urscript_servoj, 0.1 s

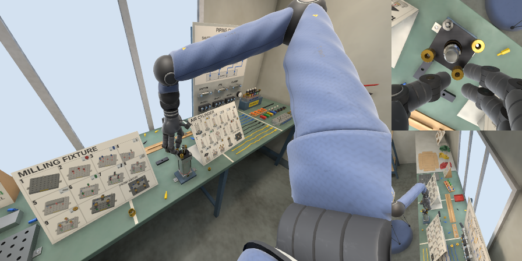R joints 130 39 -121 127 -69 22 46, 609 -188 201, 0 0 -100, -60 80 0, 15, tips 0 -19 177, 15 18 178, -15 17 178. Torso joints 640. Base. Camera 134 -48 634, 73 -39 -57, -47 -88 0
servoj([2.2651, 0.6780, -2.1040, 2.2090, -1.2118, 0.3823, 0.8107])
rq_move(230)
set_thumb([0.000, -0.019, 0.177])
set_index([0.015, 0.018, 0.178])
set_middle([-0.015, 0.017, 0.178])
set_torso([0.640])
set_base([0.000, 0.000, 0.0000])

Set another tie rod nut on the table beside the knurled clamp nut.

servoj([2.2690, 0.6744, -2.1168, 2.2113, -1.1996, 0.3773, 0.8137])
rq_move(237)
set_thumb([0.000, -0.017, 0.177])
set_index([0.015, 0.016, 0.178])
set_middle([-0.015, 0.016, 0.178])
set_base([0.000, 0.000, 0.0002])
